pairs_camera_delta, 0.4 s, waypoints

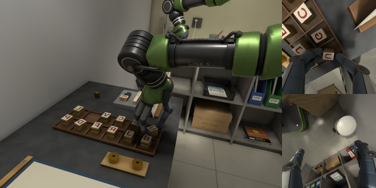R 185 -205 998, -8 90 44, -69 -36 63, 126, tips 0 -75 146, 12 74 147, -12 74 147. L 35 95 560, -7 90 44, 82 -19 53, 34, tips 0 26 145, 12 -25 147, -12 -25 146. Base. Camera 363, 8 -90 -44

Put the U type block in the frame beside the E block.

R: position x=+0 y=+0 z=+0 rotation rx=+0.0 ry=+0.0 rz=+0.0 | L: position x=+0 y=+0 z=+0 grip=-10 thumb thumb_x=+0 thumb_y=-5 thumb_z=+0 index index_x=+0 index_y=+4 index_z=+0 middle middle_x=+0 middle_y=+4 middle_z=+0 | base forward=+0 left=+0 turn_left=+0.0
